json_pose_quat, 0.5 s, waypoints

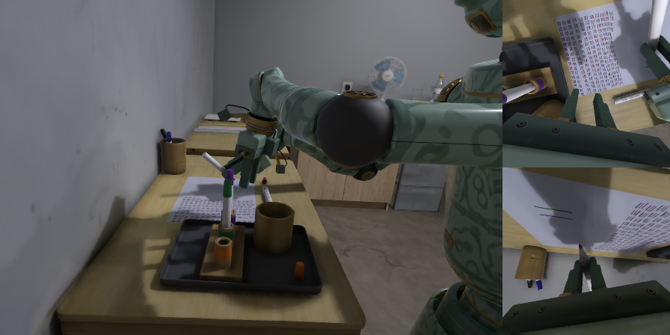R 723 -41 64, 75 32 -57, -53 81 -24, 14. L 625 83 101, 17 -2 -99, -17 -99 0, 28. Base. Camera 454 729 358, 23 -92 -32, -96 -27 6
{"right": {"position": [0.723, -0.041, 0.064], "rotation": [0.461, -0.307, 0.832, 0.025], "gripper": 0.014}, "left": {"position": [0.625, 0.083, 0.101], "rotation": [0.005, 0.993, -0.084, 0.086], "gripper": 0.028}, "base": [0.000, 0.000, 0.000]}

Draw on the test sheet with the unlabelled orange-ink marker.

{"right": {"position": [0.741, -0.062, 0.048], "rotation": [0.436, -0.143, 0.885, 0.071], "gripper": 0.000}, "left": {"position": [0.636, 0.057, 0.033], "rotation": [0.008, 0.991, -0.084, 0.101]}}
